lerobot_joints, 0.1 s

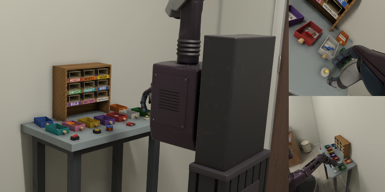R joints 112 86 -118 115 62 -57 49, 459 -370 892, 0 0 -100, 99 -17 0, 30, tips 12 18 105, 20 61 105, 6 61 105, -8 33 55, -18 33 50. Torso joints 579. Base. Camera -572 975 1297, 61 -77 -20, -78 -63 5
{"j1.pos": 112.2, "j2.pos": 85.5, "j3.pos": -117.5, "j4.pos": 115.5, "j5.pos": 62.2, "j6.pos": -57.2, "j7.pos": 48.6, "grip.pos": 38, "thumb_x.pos": 12.3, "thumb_y.pos": 17.8, "thumb_z.pos": 104.6, "index_x.pos": 20.4, "index_y.pos": 60.9, "index_z.pos": 105.3, "middle_x.pos": 5.6, "middle_y.pos": 60.9, "middle_z.pos": 105.2, "ring_x.pos": -8.2, "ring_y.pos": 33.3, "ring_z.pos": 54.9, "little_x.pos": -18.1, "little_y.pos": 33.1, "little_z.pos": 49.6, "t1.pos": 578.7, "forward.pos": 0.0, "left.pos": 0.0, "turn_left.pos": 0.0}

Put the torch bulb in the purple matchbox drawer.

{"j1.pos": 112.1, "j2.pos": 85.3, "j3.pos": -117.6, "j4.pos": 115.1, "j5.pos": 62.2, "j6.pos": -57.1, "j7.pos": 48.6, "grip.pos": 38, "thumb_x.pos": 12.5, "thumb_y.pos": 18.1, "thumb_z.pos": 104.5, "index_x.pos": 20.4, "index_y.pos": 60.3, "index_z.pos": 105.4, "middle_x.pos": 5.6, "middle_y.pos": 60.4, "middle_z.pos": 105.2, "ring_x.pos": -8.2, "ring_y.pos": 33.3, "ring_z.pos": 54.9, "little_x.pos": -17.9, "little_y.pos": 33.1, "little_z.pos": 49.7, "t1.pos": 578.7, "forward.pos": 0.0, "left.pos": 0.1, "turn_left.pos": 0.0}
